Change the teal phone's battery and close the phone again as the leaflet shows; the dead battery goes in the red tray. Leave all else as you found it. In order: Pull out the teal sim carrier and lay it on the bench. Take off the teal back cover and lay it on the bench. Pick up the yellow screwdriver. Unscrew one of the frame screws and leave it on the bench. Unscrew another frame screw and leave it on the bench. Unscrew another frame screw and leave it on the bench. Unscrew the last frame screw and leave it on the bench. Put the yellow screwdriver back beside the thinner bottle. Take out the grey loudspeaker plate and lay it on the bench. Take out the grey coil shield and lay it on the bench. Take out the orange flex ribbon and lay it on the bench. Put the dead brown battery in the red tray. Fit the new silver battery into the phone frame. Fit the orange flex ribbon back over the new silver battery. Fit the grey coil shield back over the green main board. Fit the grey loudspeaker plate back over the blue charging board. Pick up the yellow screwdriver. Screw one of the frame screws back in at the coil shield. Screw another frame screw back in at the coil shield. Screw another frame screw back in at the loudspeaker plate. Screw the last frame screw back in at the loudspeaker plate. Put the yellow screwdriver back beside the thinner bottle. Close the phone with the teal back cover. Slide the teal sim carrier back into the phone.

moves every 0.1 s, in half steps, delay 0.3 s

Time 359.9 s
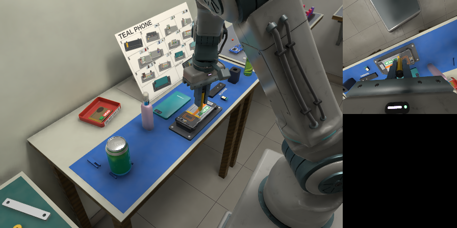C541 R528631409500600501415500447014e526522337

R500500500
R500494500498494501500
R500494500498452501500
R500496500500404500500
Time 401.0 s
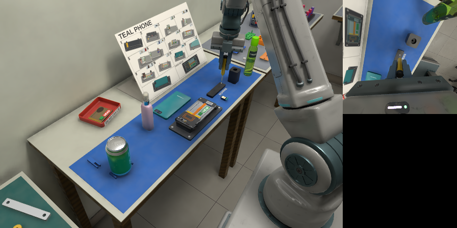C541 R554636465500600500598500478014e547532390

R497490490500476500500
R494482481501456502500
R494476474501438502500
R491470468500420500500
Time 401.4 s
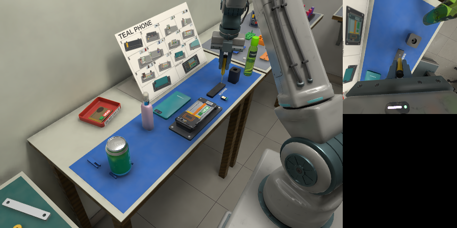C541 R554635464500600500599500485014e547531389

R489470462500410500500
R487474461500406500500
R487476461500406500500
R489482462500404500500
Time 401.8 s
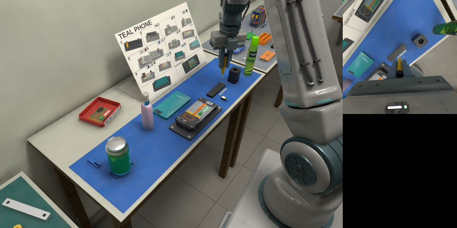C541 R552629458500600500593500537014e553524383

R489486459500404500500
R489490459500402500500
R487494461500402500500
R487498461498402501500
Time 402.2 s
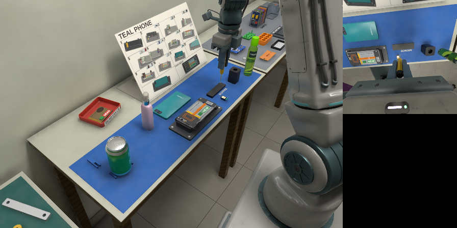C541 R549626450500600500549500587014e558519376

R487502461498404501500
R489504459501404502500
R489504459501402502500
R489506459500402500500
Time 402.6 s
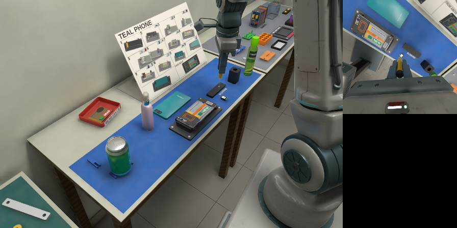C541 R547625442500600500482500598014e563516371

R489508462500404500500
R489510462500406500500
R489510465500412500500
R490510469500424500500
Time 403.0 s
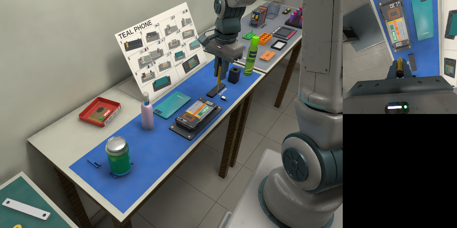C541 R544626434500600500423500564014e566514367

R492508475498440501500
R496506483498460501500
R498504491500476500500
R499502496500488500500
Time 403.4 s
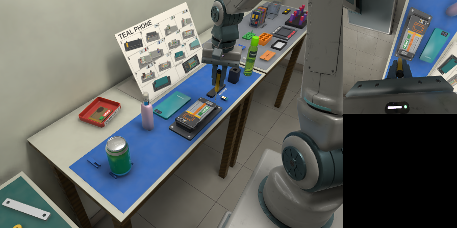C541 R542628427500600500401500515014e567513365

hold
hold
hold
hold
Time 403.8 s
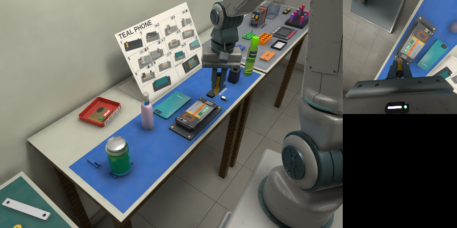C541 R542629426500600500400500503014e568513364

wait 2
R500504503
R498508504
R498508504
R498506501
R500506500
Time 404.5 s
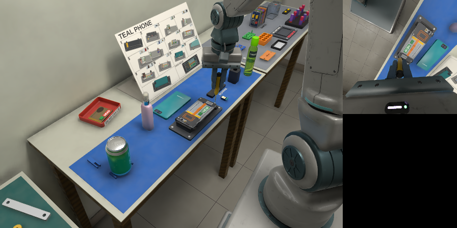C541 R542630426500600500400500504014e567513365

R500506500
R500506500
R500506500500508500500
R500506500500548500500
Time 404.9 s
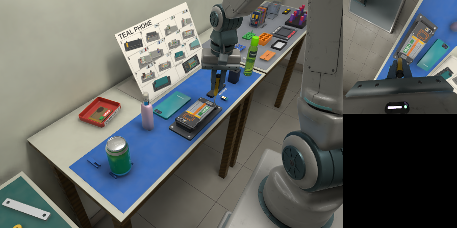C541 R542631427500600500400500503014e567513366

R500504500500594500500
R499504498500622500500
R500504500500628500500
R498504501500628500500
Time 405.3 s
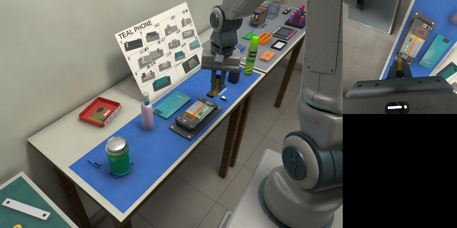C541 R542632427500600500411500545014e566513366

R498504501499628498500e475502495
R498504501499628498500
R498504501500628500500
R500504500500630500500
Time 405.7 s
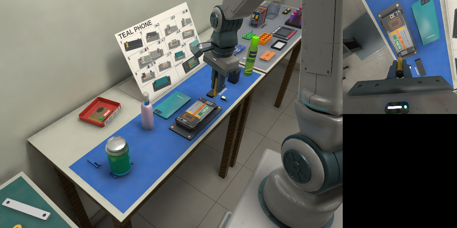C541 R542631427500600500479500598014e562513365

R500504500500630500500
R500504500500628500500
R500504500500628500500
R500504500500628500500
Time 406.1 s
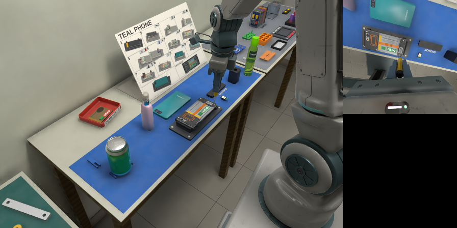C541 R542631427500600500564500577014e558514364

R500504500499628498500
R500504500499628498500
R500504500500630500500
R500504500500630500500e469506492
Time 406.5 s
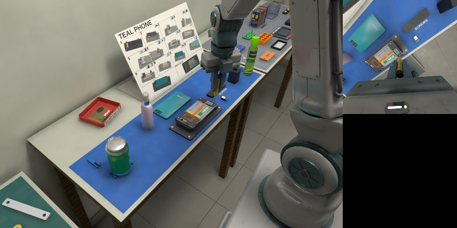C541 R542631427500600500599500510014e555514362

R500504500500628500500
R500504500499628498500
R500504500500628500500
R500504500500628500500
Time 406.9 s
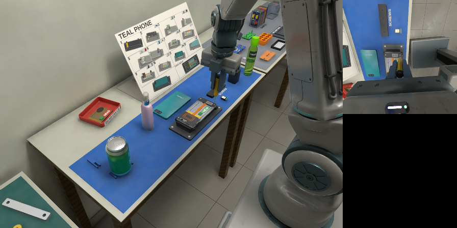C541 R542631427500600500570500428014e549515361

R500504500499628498500
R499504498499628498500
R499504498499628498500e446520486
R499504498499628498500
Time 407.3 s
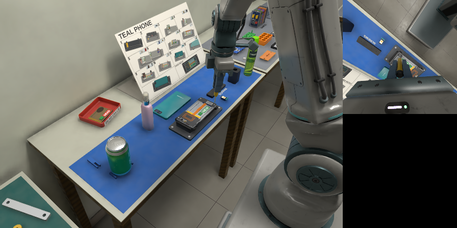C541 R542631427500600500488500401014e543517359

R499504498499620498500
R499504498500580500500
R499504498500534500500
hold
